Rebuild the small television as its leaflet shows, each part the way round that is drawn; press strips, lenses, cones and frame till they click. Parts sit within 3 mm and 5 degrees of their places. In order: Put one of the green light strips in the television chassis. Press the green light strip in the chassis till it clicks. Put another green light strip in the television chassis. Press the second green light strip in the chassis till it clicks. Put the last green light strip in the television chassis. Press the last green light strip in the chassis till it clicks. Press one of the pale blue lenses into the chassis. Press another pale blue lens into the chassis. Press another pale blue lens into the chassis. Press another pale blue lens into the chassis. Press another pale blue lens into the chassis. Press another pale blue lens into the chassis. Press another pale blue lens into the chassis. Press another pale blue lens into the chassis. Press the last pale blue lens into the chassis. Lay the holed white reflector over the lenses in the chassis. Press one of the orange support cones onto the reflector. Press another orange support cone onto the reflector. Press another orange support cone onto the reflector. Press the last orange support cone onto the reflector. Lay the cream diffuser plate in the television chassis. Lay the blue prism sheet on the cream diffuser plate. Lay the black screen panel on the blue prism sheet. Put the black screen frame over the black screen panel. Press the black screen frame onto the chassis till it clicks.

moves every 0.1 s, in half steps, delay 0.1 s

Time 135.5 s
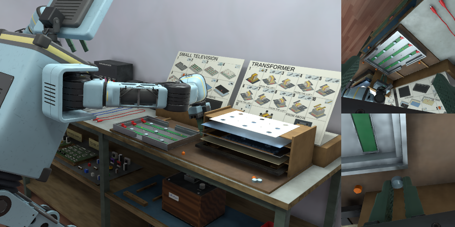C516 R538621619522596483559500581016e507564554 L398544666543588480525510596110e315540703

R415466543499496502500
R397486553500494500500e491494539
R392496555500494500500e488496544
R392500555500496500500e484500555
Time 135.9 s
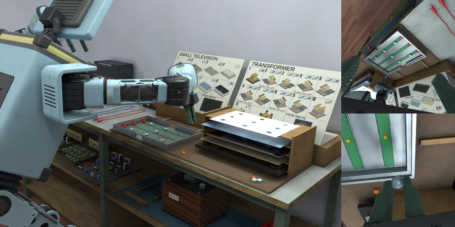C516 R520614629522596484556501583016e505563561 L398544666543588480525510596110e315540703

R392504555500496500500e480504558
R392512555499494502500e475508562
R394518554499494502500e470512568
R397528553500494500500e465516568
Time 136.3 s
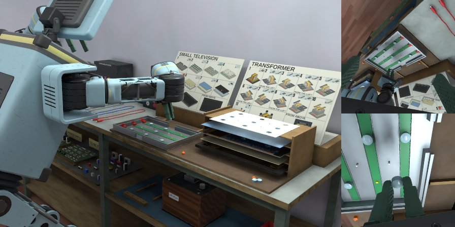C516 R499615639523596484554501584016e501564571 L398544666543588480525510596110e315540703

R401534551500494500500e462520566
R411534545500494500500e461522558
R425530537502494501500e466520547
R444524528502496501500e473514535
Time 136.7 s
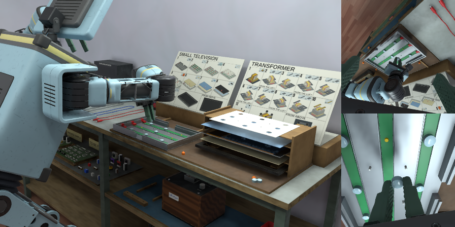C516 R475622651524596485549501587016e491569588 L398544666543588480525510596110e315539703

R464516518
R482508511
hold
hold
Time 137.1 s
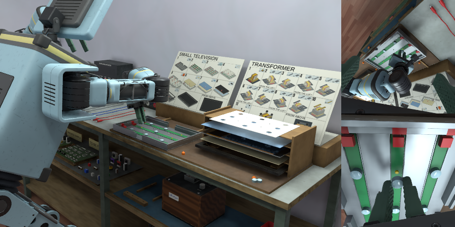C516 R469625654524596486548501588016e488570592 L398544666543588480525510596110e315540703

hold
hold
R501510498
R503520499
R502522501
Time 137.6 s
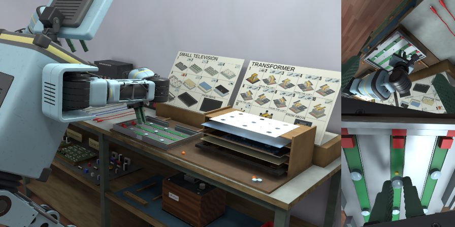C516 R469627654523596486548501588016e488571591 L398544666543588480525510596110e315539703

R500520500
R500518500
R500518500
R500522500
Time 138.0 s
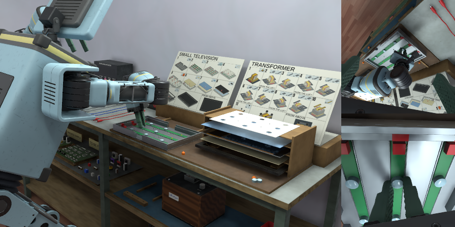C516 R469630654524596486548501588016e488573592 L398544666543588480525509596110e315539703

R500528500
hold
hold
hold
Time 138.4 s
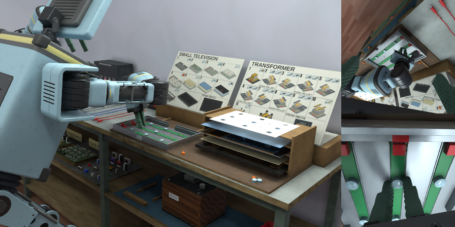C516 R469630654524596486549500587016e488573592 L397544666544588480525509596110e315540703

R501516498
R503504499499498502510
R500500500499500502508
hold
R500500500
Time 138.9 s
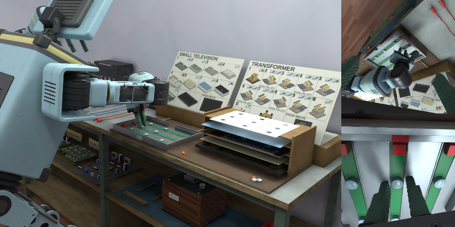C516 R469631654524596486548501588024e488573592 L398544666543588480525510596110e315540703

R501496498
R505476496
R511458485500498500500e515472486
R533464455501498503503e539474453
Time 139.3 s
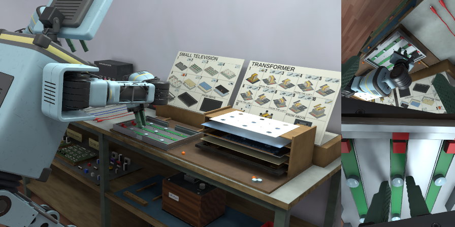C516 R469629654524596486548501587024e489572591 L398544666543588480525510596110e315539703

R558478425502496504500e557486418
R573488403502496504500e562496393
R576488398502496504500e556494384
R577490396500496504500e546490381
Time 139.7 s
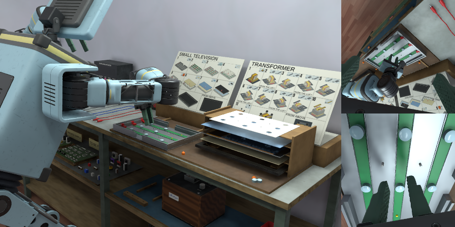C516 R482623636522597488546500589027e502568568 L398544666544588480525510596110e315540703

R578488398500496504500
R578488398501496505500
R578488395501496505500
R578488395500496504500
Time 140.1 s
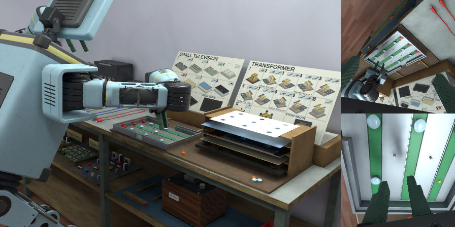C516 R497620617519598490543501590027e508567548 L398544666544588480525510596110e315540703

R577490396501496503500e493486380
R577488399502496504500e485484387
R578488398501496505500e477490392
R579490396501496505500e471494402
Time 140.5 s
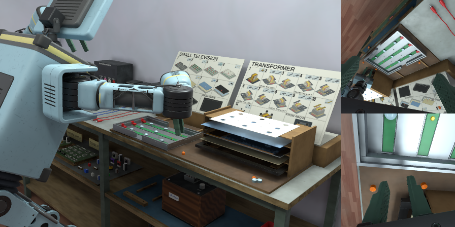C516 R514618594516598492540501592027e507565521 L398544666544588480525510596110e315540703

R580492399502494504500
R582494400501494505500
R584500401501494505500
R584504403501494505500
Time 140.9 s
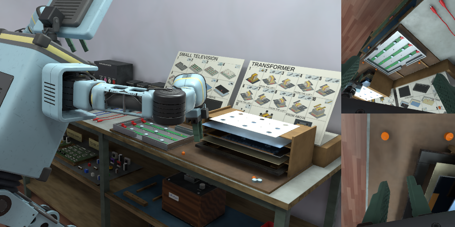C516 R532616572512599495536501593027e500564502 L398544666543588480525510596110e315539703

R586508404501492505500
R589508406503492506500
R589508406502492508500
R588510408500492507500
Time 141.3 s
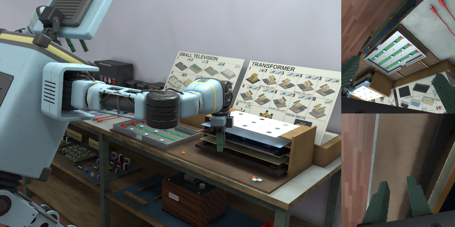C516 R553617549506600498531500595027e496564495 L398544666544588480525510596110e315539703

R587510410501492505500
R578508418501492505500e519496532
R569506429501494505500e524496546
R554502448501496503500
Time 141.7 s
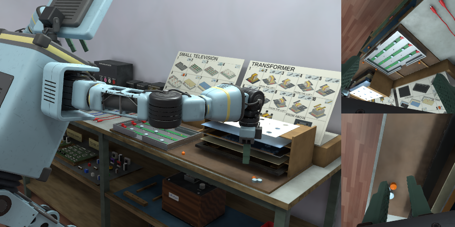C516 R571619530500600500526500597027e500564502 L398544666543588480525510596110e315540703

R535504465499496502500
R519502483
hold
hold
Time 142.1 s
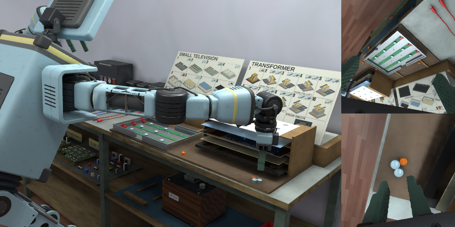C516 R578620523499600501524500597027e503564508 L398544666543588480525510596110e315540703

hold
R500522500
R500542500
R500546500
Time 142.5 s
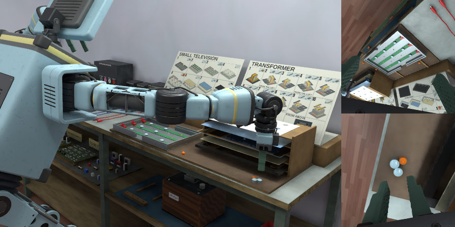C516 R578622524499600500524500597027e502565507 L398544666543588480525510596110e315540703

R499538502
R500532500
R500528500
R502516501
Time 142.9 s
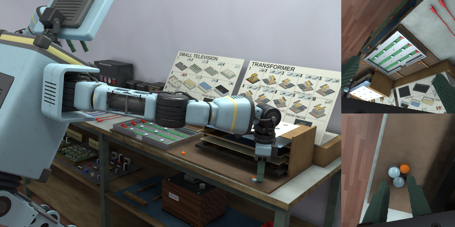C516 R577631524499600500524500597027e503568508 L398544666543588480525510596110e315540703

hold
hold
R500500500500500500482
hold
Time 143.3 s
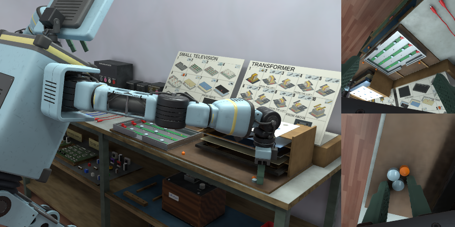C516 R578633524499600500524500597027e503569509 L398544666543588480525510596110e315540703

hold
hold
hold
hold
R496478502
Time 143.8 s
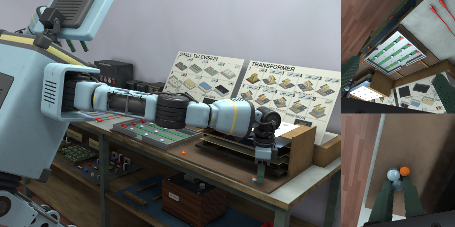C516 R578633524499600500524500597016e503569509 L398544666543588480525510596110e315540703

R489456510
R470454531
R447464555
R428468572
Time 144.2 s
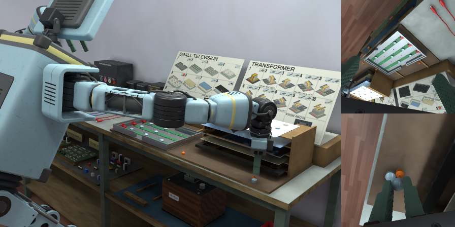C516 R571624530500600500524500597016e500566502 L398544666543588480525510596110e315540703

R418466582
R414466589
R413466590e494490490
R413468593e502488501
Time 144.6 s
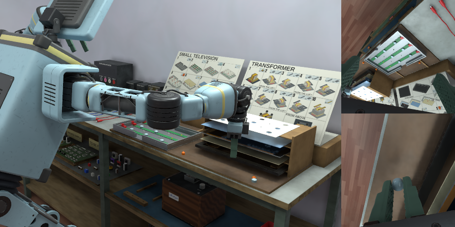C516 R553616548500600499524501597016e497564496 L398544666543588480525510596110e315540703

R414474596
R416488599
R422498605
R429512607
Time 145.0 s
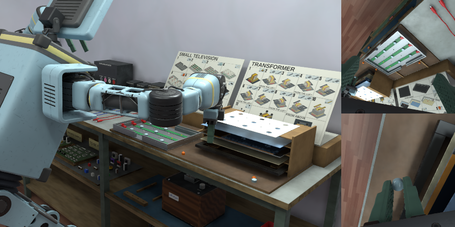C516 R535613569500600499524501597016e500563501 L398544666543588480525510596110e315540703

R430522608e526504562
R435528608e527508573
R437528609e526508582
R435532608
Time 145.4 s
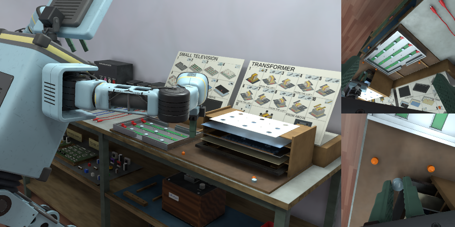C516 R522618590499600499524501597016e504564512 L398544666543588480525509596110e315539703

R436528606
R441526597
R449524588
R462518566
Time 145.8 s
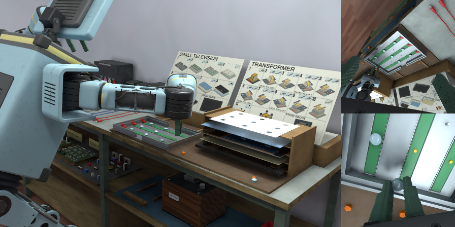C516 R507624614499600499524501597016e508569537 L398544666543588480525510596110e315540703

R474512545e499500541
R486506524
hold
hold
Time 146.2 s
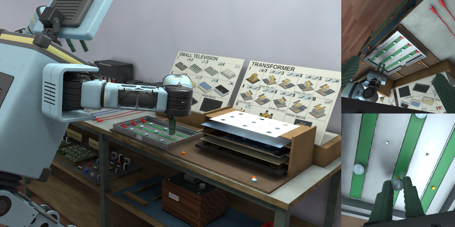C516 R504626620499600499524501597016e508569543 L398544666543588480525510596110e315540703

hold
hold
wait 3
R501510498
R501518498
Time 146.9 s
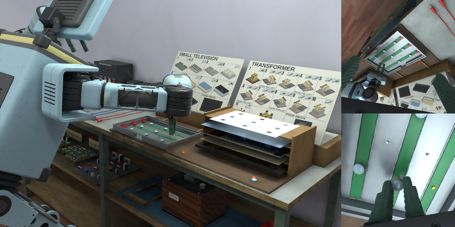C516 R504626620499600499524501597016e508569543 L398544666543588480525510596110e315540703

R500520500
R500518500
R500518500
R500518500
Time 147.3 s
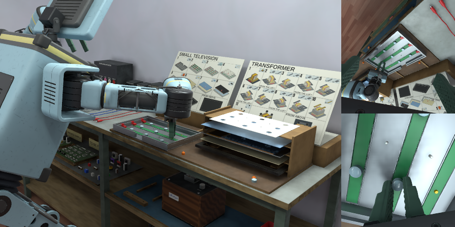C516 R504630620499600499524501597016e508571543 L398544666543588480525510596110e315540703

R500518500
R500524500
hold
hold
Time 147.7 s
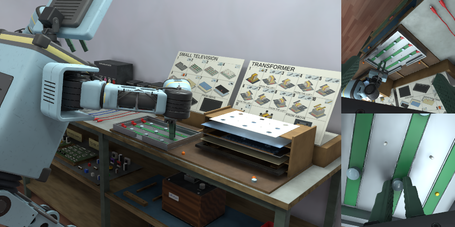C516 R504631620500600500524500597016e508571543 L397544666544588480525509596110e315540703

hold
R501512498
R500500500499500502510
R500498500500500500508
hold
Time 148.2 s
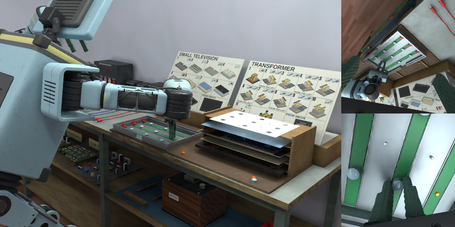C516 R504631620499600499524501597025e508571543 L398544666543588480525510596110e315540703

R499498497500500500500
R501494498
R502478497500498500500
R506460490500494500500
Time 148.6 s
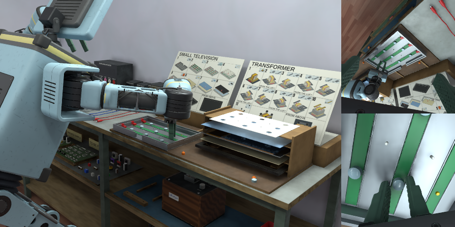C516 R504630620499600499523501597024e508571542 L398544666543588480525510596110e315540703

R523458460500478500503
R541466429500462500500
R554472407500452500500e496478412
R559472398500446500500
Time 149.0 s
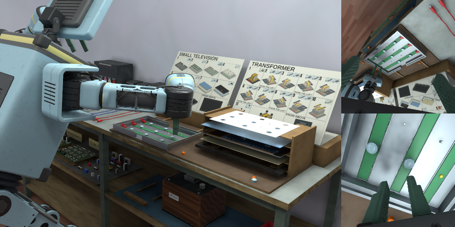C516 R510622609499600500503500600027e508567529 L398544666543588480525510596110e315540703

R560474396500444500500
R562478397498446499500
R565486397498448499500
R568490399499450502500
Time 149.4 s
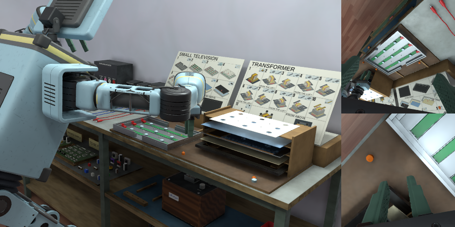C516 R522617589500600500468500595027e505565514 L398544666544588480525510596110e315540703

R572498401499454502500
R575504403498456499500
R575508403498456499500
R577508404500458500500
